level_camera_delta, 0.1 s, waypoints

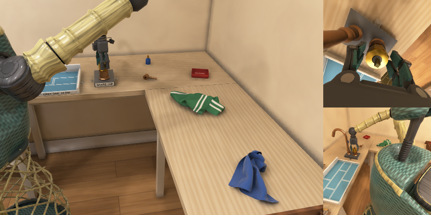R -327 626 1508, 0 100 -1, 46 0 -89, 66. Base. Camera 1604, 1 52 86, 100 -3 0

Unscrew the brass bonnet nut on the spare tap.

R499500499500598499500 B501500501
